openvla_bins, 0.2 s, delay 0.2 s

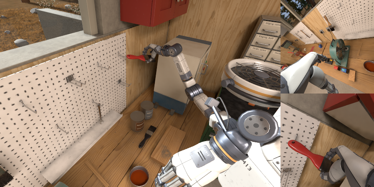R 40 -235 970, -52 47 72, -34 -88 33, 45, tips 16 15 124, 24 75 125, 6 75 125, -10 43 56, -22 42 51. L 104 217 387, -5 79 61, 97 -10 22, 96, tips 15 12 123, 21 -106 124, 4 -106 125, -13 -107 122, -28 -104 102. Camera 1809, 5 -79 -61

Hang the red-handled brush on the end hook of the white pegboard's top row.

129 134 131 127 128 140 81 128 128 128 128 128 128 128 128 128 128 128 128 128 128 128 128 128 128 128 128 128 255 128 128 128 128 128 128 128 128 128 128 128 128 128 128 128
